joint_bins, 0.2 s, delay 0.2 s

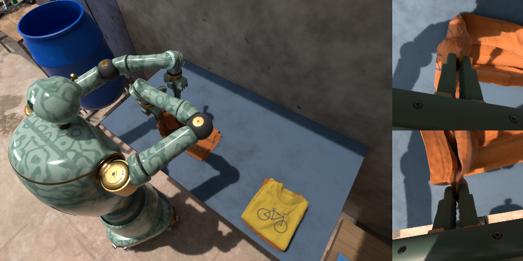R joints 108 26 -88 121 -126 112 58, 405 -62 185, 13 0 -99, 1 -100 1, 6. L joints 106 -9 -90 46 139 -119 -84, 558 -55 185, -9 0 -100, 1 -100 0, 6. Torso joints 267. Base. Camera 80 -626 1020, 37 37 -85, 61 -79 -8

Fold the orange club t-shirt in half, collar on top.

128 130 128 129 129 128 127 17 128 127 128 126 128 128 128 17 128 128 128 128
